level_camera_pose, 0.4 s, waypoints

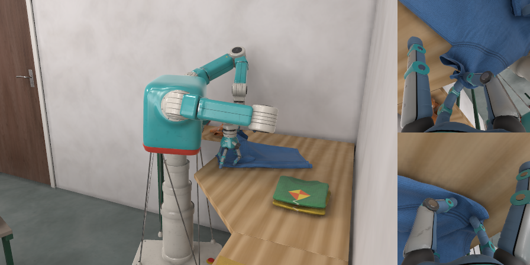R 140 546 1389, 0 100 -1, -89 1 46, 35, tips 0 -24 123, 96 0 108, 0 24 123, -93 0 111. L 206 465 1630, 0 100 0, -10 0 -99, 0, tips 0 8 121, 84 0 118, 0 -6 119, -75 0 122. Base. Camera 564, 0 28 96, 100 0 0
R535636597500600499411501546035t500500500i500500500m500500500r500500500 L551616657500600500490500401000t500500500i500500500m500500500r500500500 B500500500

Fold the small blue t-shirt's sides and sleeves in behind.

R535638597500600499411501546035i500500501m500500501r497500497 L551615658t500478483i501500500m500527477
